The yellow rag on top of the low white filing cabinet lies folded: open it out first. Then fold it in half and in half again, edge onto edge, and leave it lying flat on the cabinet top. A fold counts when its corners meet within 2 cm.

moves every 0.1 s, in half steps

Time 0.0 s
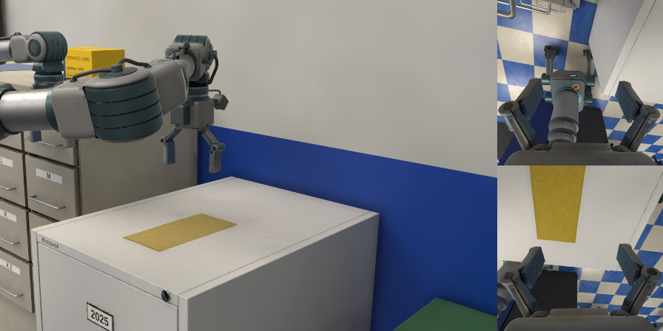C514 R474572539500600500586499449096e456530461 L390573592501600500586499449096e318528626

R497496499 L497498499
B500496499
B498487495
L501496497 B496475491
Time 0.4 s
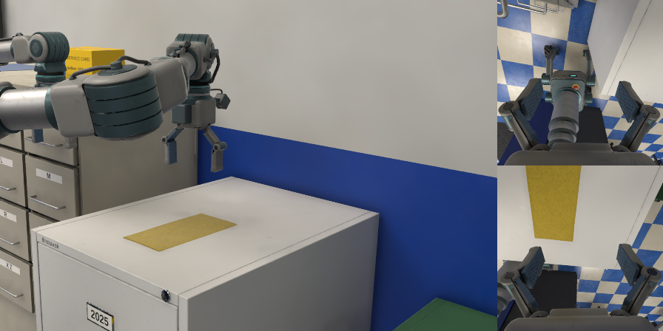C514 R476571536501600499585499448096e458530459 L393573590501600499585499448096e321528624

B494463486
B493452482
B492444480
B491440478
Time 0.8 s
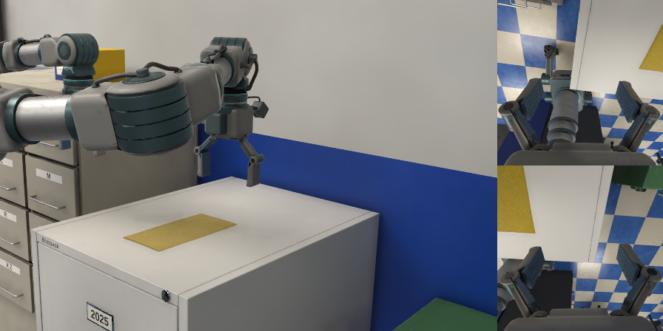C514 R492571516500600499583499444096e470530438 L412573573501600499583499444096e343528610

B490439477
B490441477
B490445478
B491450480
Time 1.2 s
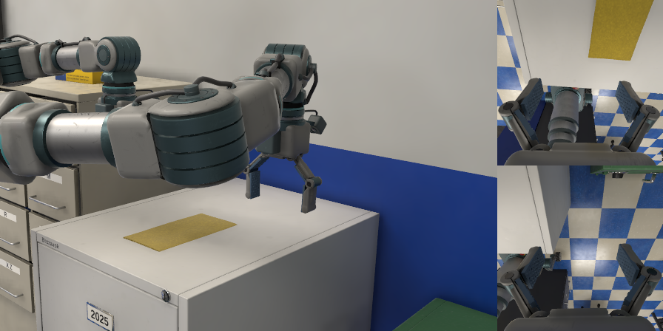C514 R515572481500600500578500438096e485530410 L440573545500600500578500437096e370528591

B493457483
B495467487
B497478492
B499490496
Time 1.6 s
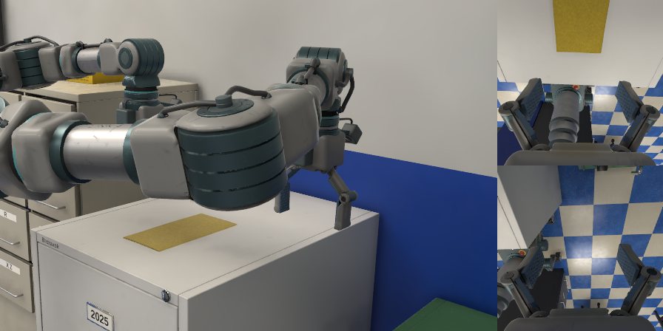C514 R524572466500600500576500435096e493529394 L451573532500600500576500435096e384528580

hold
hold
hold
hold
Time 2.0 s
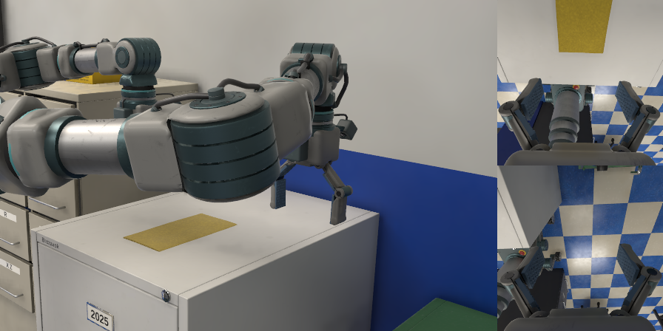C514 R523571468501600499576499435096e493529394 L450573534501600499576499435096e384528580

hold
hold
hold
hold
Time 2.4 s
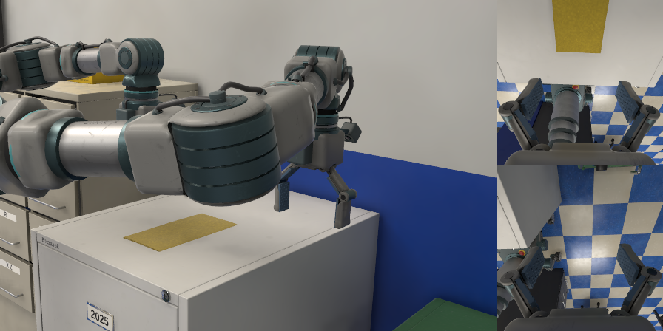C514 R524572466500600500576500435096e493530393 L451573533500600500576500435096e386528579

hold
R498500534500500500495 L498504504500500500495
R498506568500500500490 L497510507500500500490
R495510589 L496514509
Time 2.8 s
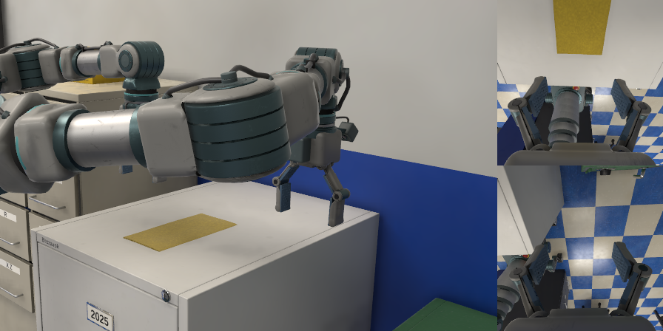C514 R524573476500600499576500435086e496526399 L451575534500600500576500435086e385529579

R489510595502500499496 L496516509500500500495
R485510595 L495516508
R480512596502500499495e517468586 L495516508500500500496
R473514595e513472591 L495516508
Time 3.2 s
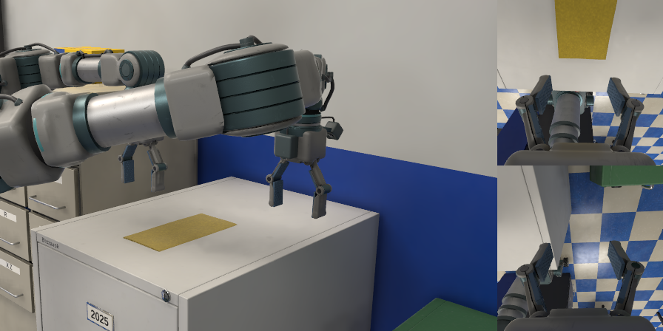C514 R521577497500600499576500435076e500518417 L451579536500600500576500435077e384531580

R469514593502500499495e510484591 L495514508500500500495
R467514593e507490588 L495516508
R464512592503500501496e502492589 L495514508502502499495
R460514590e499498591 L494516506
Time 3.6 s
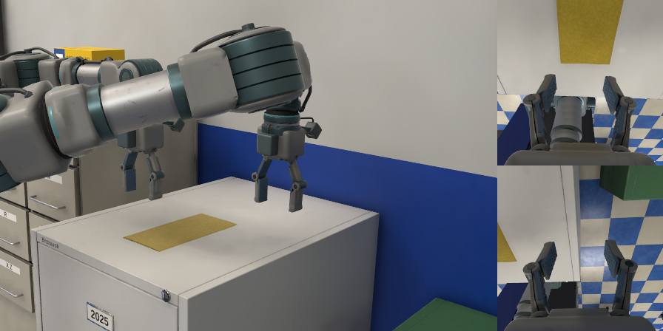C514 R514581518499600499576500435067e502515437 L450583537500600500575500434066e383533581

R459516588503502501495e494500587 L493518504500500500496
R457516589 L494516506
R456516587502500499497 L494514506500500500497
R452516585 L494516506
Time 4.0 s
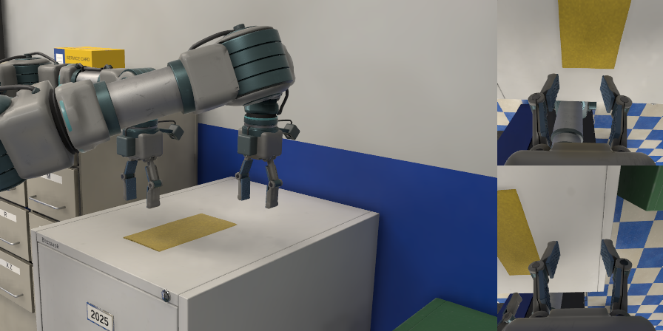C514 R505585537499600499575500434058e499515456 L449587539500600500575500434058e382536582

R450518584 L493518504
R447518584e471514585 L493516504
R445518580e465512586 L493516504
R444518579 L493516504503500501500
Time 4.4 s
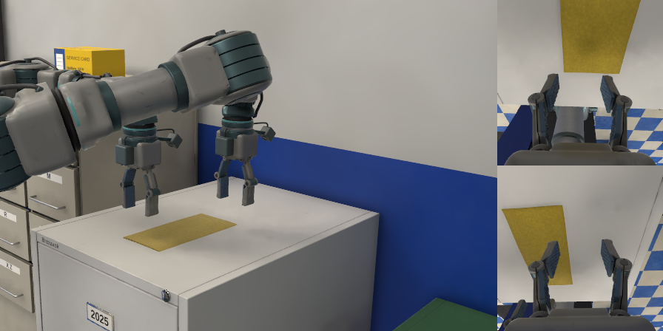C514 R493590555499600500575500434058e493517474 L448592540499600500575501434058e381538583

R441520578503500501500 L495516503
R438522573 L495516503
R439522568 L495516503
R449518554e457522559 L495512503
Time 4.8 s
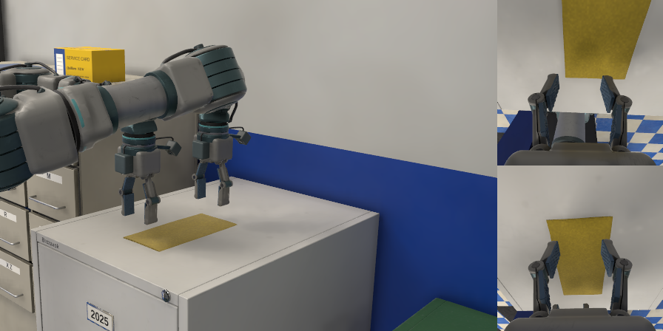C514 R480596571499600500575501434058e484523490 L448596541499600501575502434058e381540583

R462512536 L497508502500502500500
R477502517 L497502499
L496498498500500500500
R499496498
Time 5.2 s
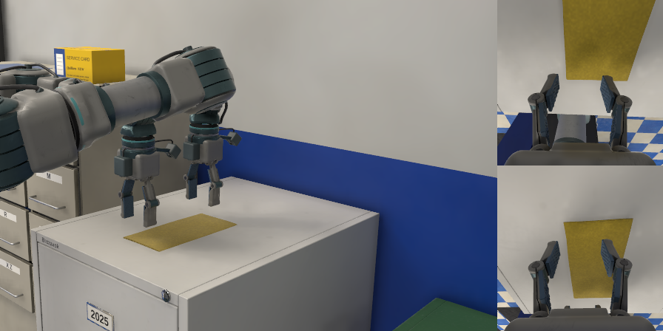C514 R477597574499600501575501434058e480524495 L447597541499600501575502434058e381541583

L499498498
R499502498 L500500500
R498518497 L501518502
R498536497502500499500 L502536503500498500500
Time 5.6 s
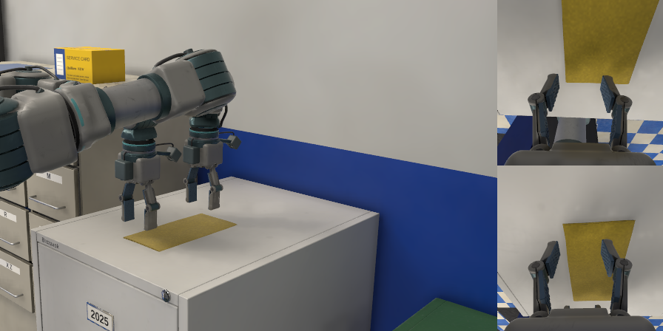C514 R476600574499600501575501434058e480525495 L448600542499600501575502434058e381542583

R496536498 L502536503
R496526498 L499526503
R499514498 L497514499499500498500
R499506498 L497506499
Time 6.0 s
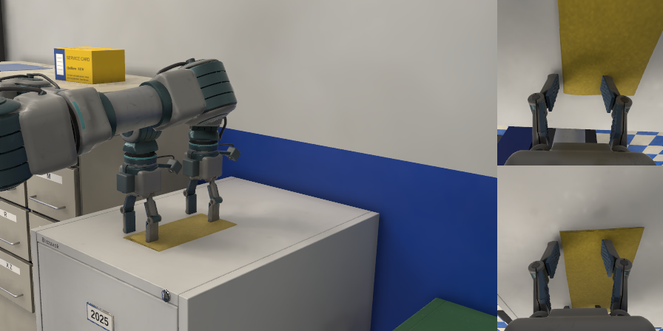C514 R476606574499600501575502434058e481529496 L448605542499600500576501435058e381546583

hold
R497500499 L498500501
L498498501
hold
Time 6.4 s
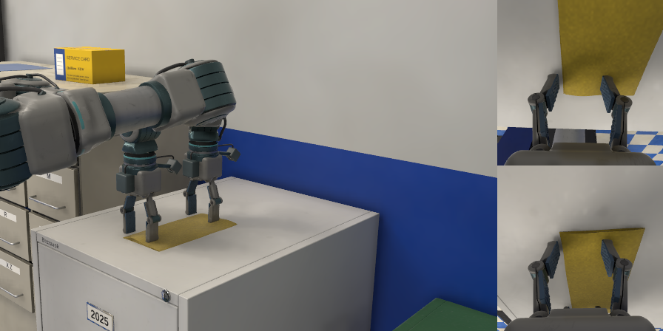C514 R476606574499600501575501434058e481530496 L448605542500600500576500434059e380547583

hold
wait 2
R501498494500500500491 L502498496500500500491
R505498492499500498482 L506498494500500500482
R506498491 L506498491
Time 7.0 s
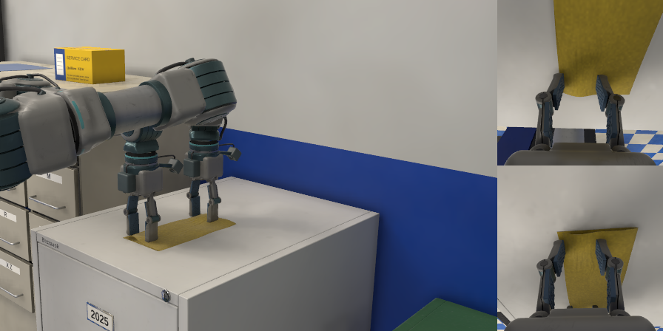C514 R477606573501600501575500434040e481529496 L449605541500600500575500434040e381547583

R505500492500500500490 L505500492500498500490
R506498491500500500490 L506498494499500498490
R508498490500500500490 L506498494500500500490
R506496491500500500490 L506498494501500502490
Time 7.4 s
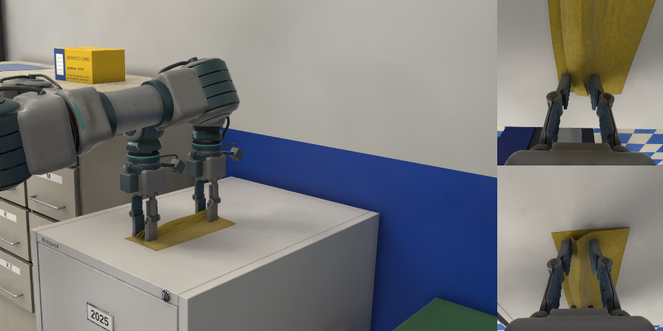C514 R479605572501600500575500434024e482529494 L451605540501600499576499435026e382547582

R505494492501500502490 L506496494501500502490
R504494495501500502490 L503494493501500502490
R502494496501500502493 L501494494501500502492
R499494498501500502495 L497496499501500502495
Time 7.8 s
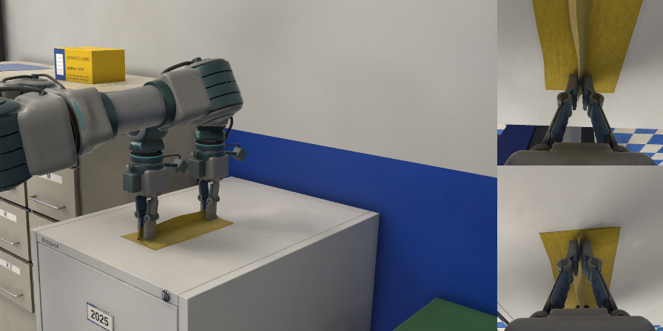C514 R480605571499600501575501434003e483529493 L452604539499600500576501435004e384546580

R496496500 L495496503
R494496502
hold
L497498499
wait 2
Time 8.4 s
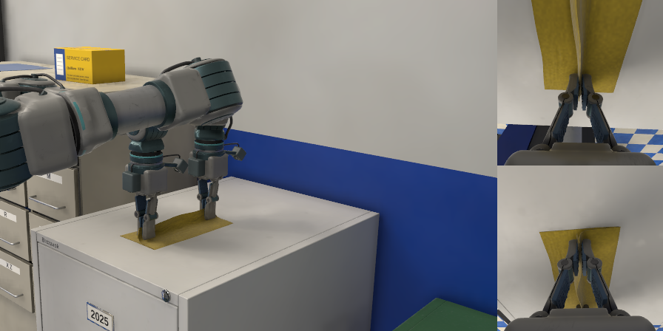C514 R479605572499600501575501434003e483529493 L452604539499600500576501435003e384546581

hold
R498496497 L497496499
R498494497 L496494498
R498494497
hold
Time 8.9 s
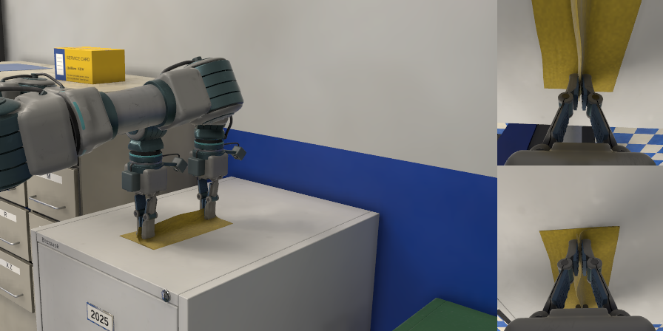C514 R479604571499600501575501434003e483528493 L451604539499600500576501435003e384546581

hold
R501478494 L502478496502500499500
R510454489500498500500 L510454489
R524432475e511468476 L524432475
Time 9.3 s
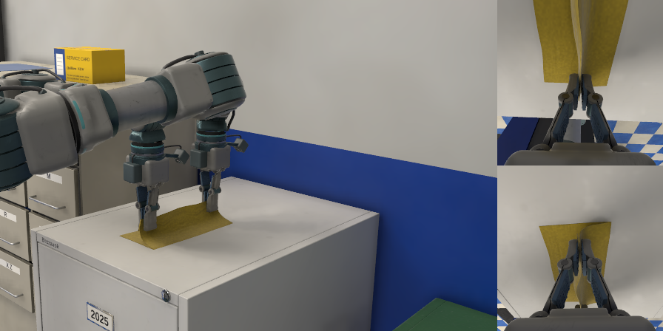C514 R481598570499600501576501435003e484526491 L453597538499600501576501435003e385544580

R537422462e517460463 L540422462
R549420454 L551420453
R555424448500500500500 L555424448
R555426448 L556426450
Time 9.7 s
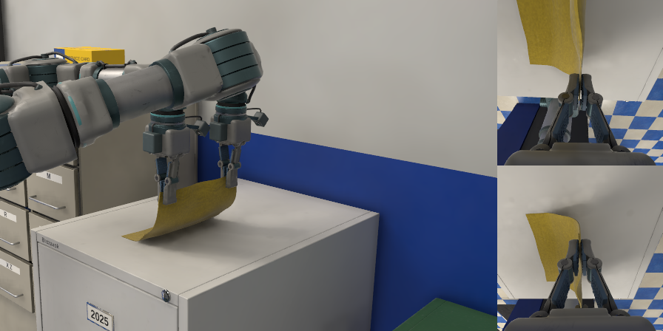C514 R493581560499600502576502435003e490517480 L465581528499600501576501434003e396535570

R551426451 L551426453
R542428459e505474471 L542428459502498499500e538458437
R533430467 L533432467e530458443
R520438480 L520440480
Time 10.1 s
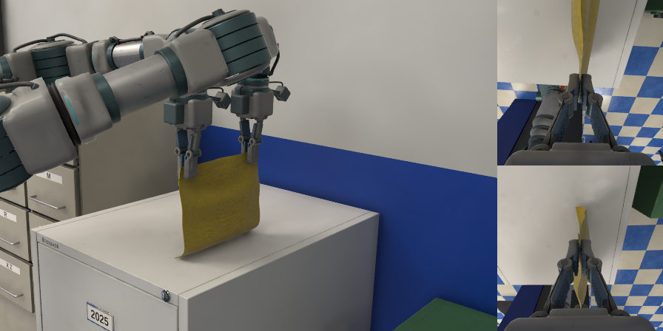C514 R502566551499600502576502435003e492510471 L474566519499600502576502435003e404525556

R504450495 L504450495
R472484520 L475484521
R447514543 L448516545
R434536556 L433534559
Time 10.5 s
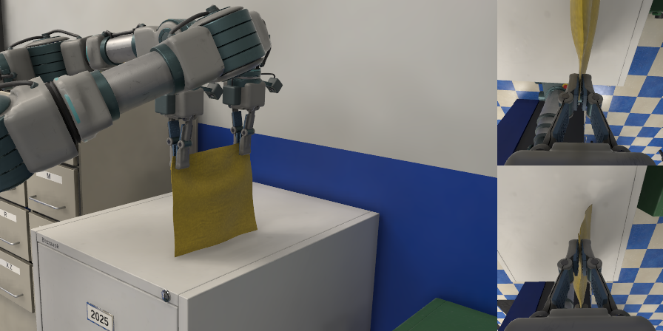C514 R496565557499600501576502435003e490509474 L468565525499600502576502435003e401524561

R432544560e469522560 L429544560e446528575
R433554555 L431556556
R437564550 L435566551
R442574547 L442574547
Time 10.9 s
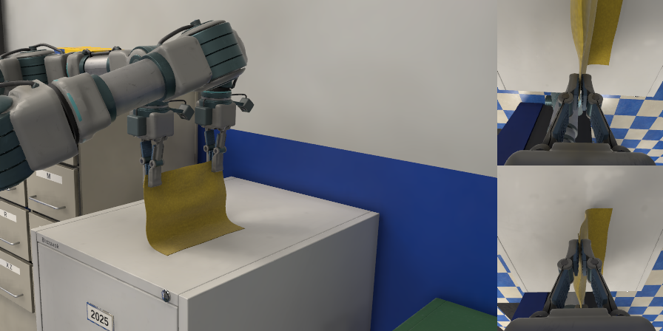C514 R482579569499600501576501435003e484514487 L454578537500600502576501435003e388531577

R447578543 L447578543
R449578542e465546556 L447578543
R450574541 L449576542
R448564541 L447566543
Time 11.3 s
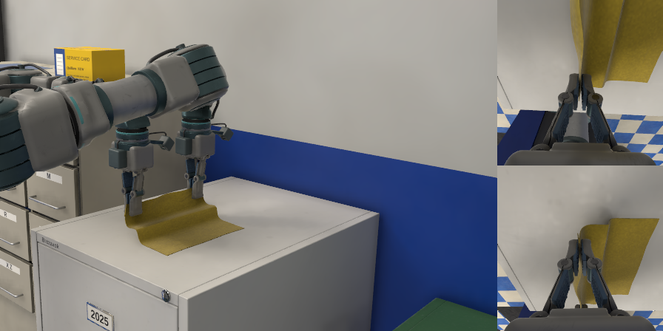C514 R471597579499600501576501435003e477524498 L443596547499600501576501435003e376542586

R446552542 L445552544e443526529
R447536543 L446536542
R453522537 L453522537
R472508520 L471510521
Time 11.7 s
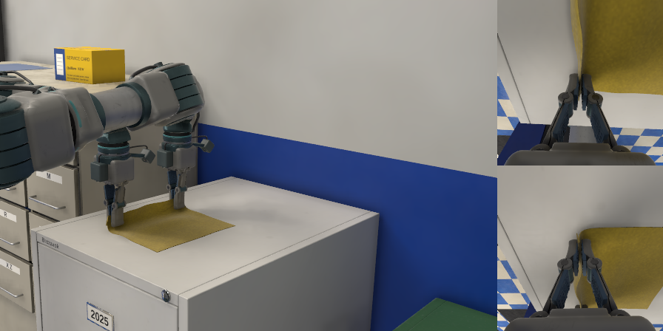C514 R460605588499600501576501435003e467532508 L432604556500600501576501435003e363546592

R490500504 L492500505
hold
R501496494
hold
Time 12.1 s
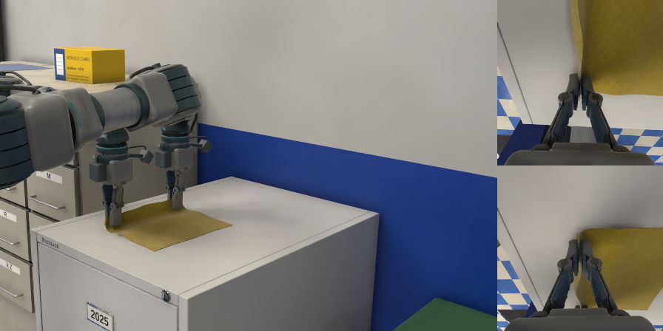C514 R460605588499600501576501435003e466533508 L432604556499600501576501435003e362546593

hold
R500496496
R501496494 L502496496
hold
hold
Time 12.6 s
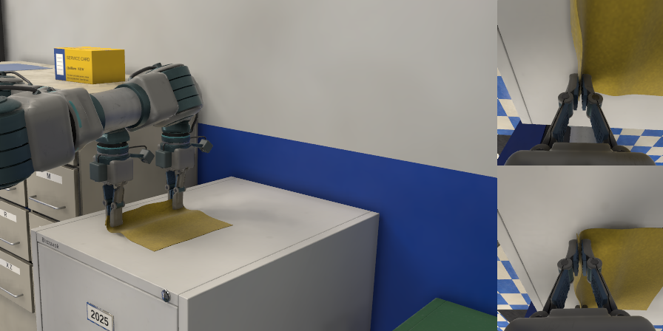C514 R460604588499600501576501435003e466532508 L432604556499600501576501435003e363546592

R501496497
hold
R500500496 L499500498
R500506496 L499506498
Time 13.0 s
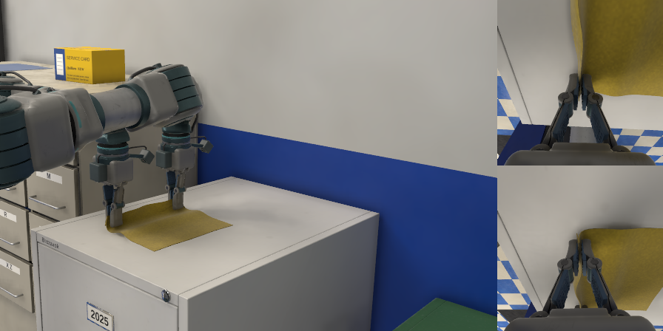C514 R460605588499600501576501435003e466533508 L432604556499600501576501435003e362546593

R503506493500500500511 L502508496500502500511
R506502491 L506504491
R511500488500500500521 L511502488500500500524
R515500486 L513502487
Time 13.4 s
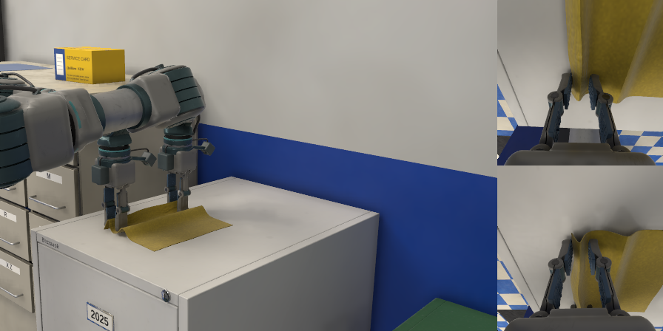C514 R461606587499600501576501435022e467533507 L433605555500600501576501435024e364547592

R515502486500500500521 L513502487500500500518
R512502485 L513502487
R510502486500500500519 L511502488501500502517
R510502489 L508502490
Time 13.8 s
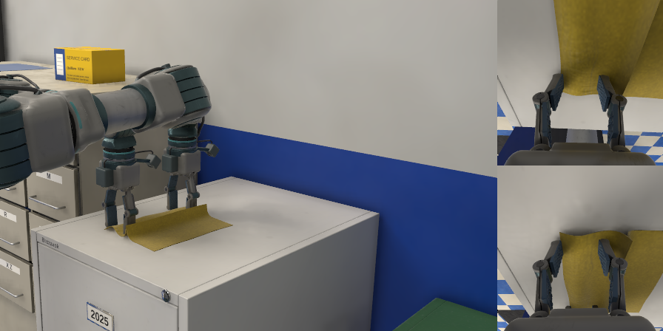C514 R464606584499600501576501435050e470533505 L436605552499600501576501435050e367548590

R501502497500500500506 L501502497500500500506
R488500508 L488500508
R474498519 L475500521
R463500528 L464500530
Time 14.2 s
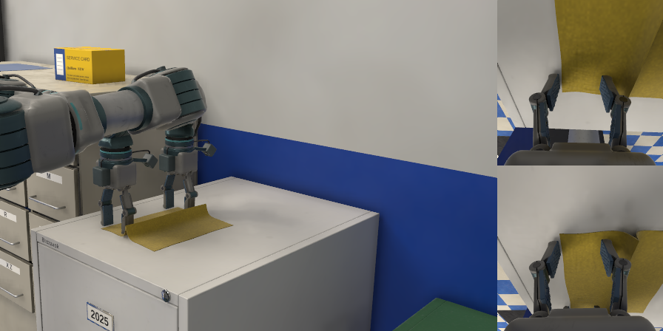C514 R461606587500600501576501435057e468534507 L433606555500600501576501435057e364548592

R460500530 L459500533
R462500529 L461500532
R472500520 L472500523
R485500507
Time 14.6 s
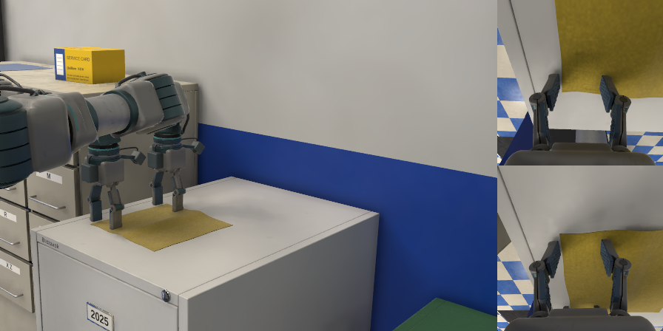C514 R455606592500600500576500435057e459537513 L427606560500600501576500435056e356548595

hold
L499500498
hold
hold
R515476483501500502504 L515476486501498502504
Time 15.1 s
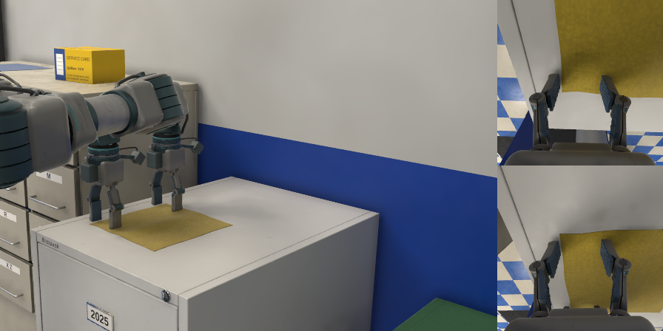C514 R454606593500600501576500435057e458537513 L427606561500600501576501435056e355548595

R532454468501500502507 L532456472501498502508
R553458449 L555460453
R563480439e564474452 L564480440
R557494445 L559494448498500501500e566498470
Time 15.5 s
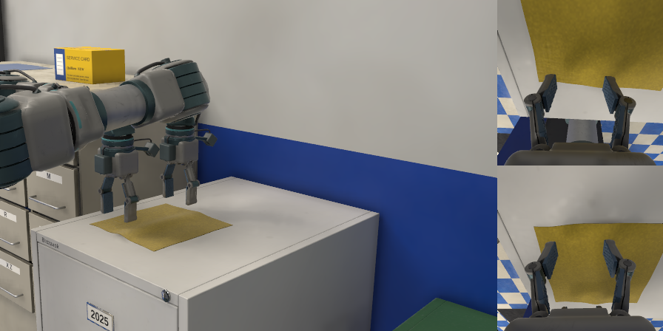C514 R463600585500600501576501435064e472529504 L435599554499600501576501435064e369546590

R541498460 L541500464
R518498479 L519498481
R503498493
hold
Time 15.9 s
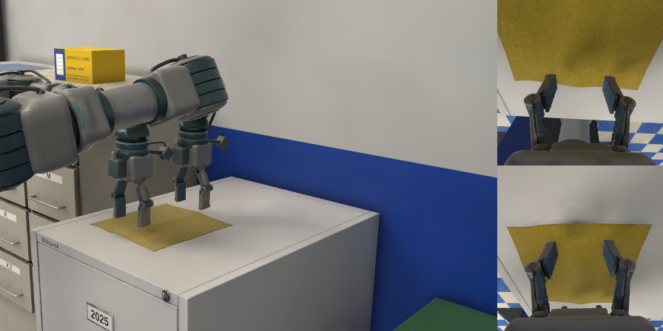C514 R470600578499600501576502435064e477528499 L443599547498600500576502435064e375545587

hold
R499496498
L499498498
R498506497499502498500 L499506498501502497500
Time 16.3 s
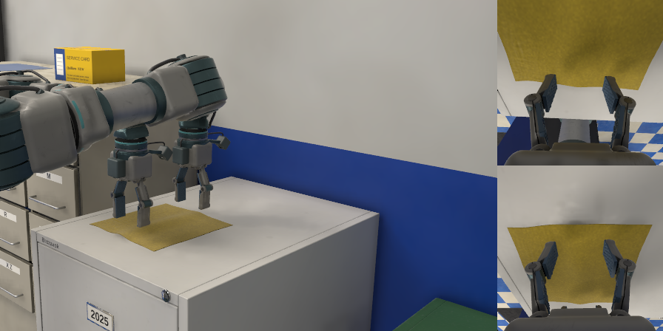C514 R470600579499600501576501435064e477528499 L443599547499600500576501435064e375545587

R496520498 L496522498501504497500
R494530499499502498500 L493530497
R496528498499502498500 L496526498499502498500
R499520498 L496520498
